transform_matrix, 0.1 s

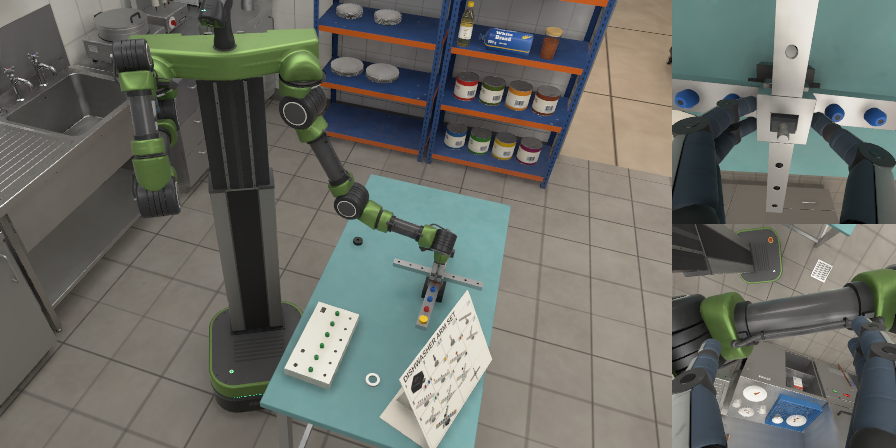R 253 -201 1659, 0 0 -100, 100 0 0, 126, tips 0 -75 146, 12 74 147, -12 74 147. L 296 698 965, 1 0 -100, -87 49 -1, 51, tips 0 35 145, 12 -33 147, -12 -33 146. Base. Camera 1565 55 2451, -72 14 -68, 16 99 3
right matrix: 0.000 1.000 -0.002 0.253 1.000 0.000 -0.001 -0.201 -0.001 -0.002 -1.000 1.659; gripper: 0.126; thumb: 0.000 -0.075 0.146; index: 0.012 0.074 0.147; middle: -0.012 0.074 0.147
left matrix: -0.491 -0.871 0.007 0.296 -0.871 0.491 -0.004 0.698 0.000 -0.008 -1.000 0.965; gripper: 0.051; thumb: 0.000 0.035 0.145; index: 0.012 -0.033 0.147; middle: -0.012 -0.033 0.146
base: 0.000 0.000 0.000

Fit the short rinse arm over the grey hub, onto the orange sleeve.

right matrix: 0.000 1.000 -0.001 0.253 1.000 0.000 -0.001 -0.201 -0.001 -0.001 -1.000 1.659
left matrix: -0.491 -0.871 0.007 0.295 -0.871 0.491 -0.004 0.698 -0.001 -0.008 -1.000 0.974; gripper: 0.060; thumb: 0.000 0.041 0.145; index: 0.012 -0.039 0.147; middle: -0.012 -0.039 0.146
